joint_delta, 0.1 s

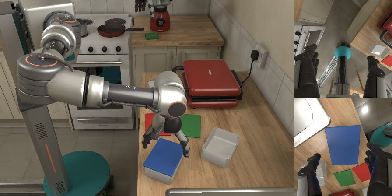R joints 77 117 -92 97 -86 76 33, 248 -688 105, 0 0 -100, -60 80 0, 121, tips 0 -70 145, 23 68 146, 0 68 147, -23 68 147. L joints 109 16 -92 74 -74 97 -31, 557 37 320, 0 0 -100, 0 -100 0, 126, tips 0 76 145, 23 -74 147, 0 -74 147, -23 -74 147. Torso joints 778. Base. Camera -82 -1187 719, 38 73 -57, 88 -47 -1

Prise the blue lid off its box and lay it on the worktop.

R498498492501498491505499t500502500i500499500m500500500r500500500 L500500500500500500500500
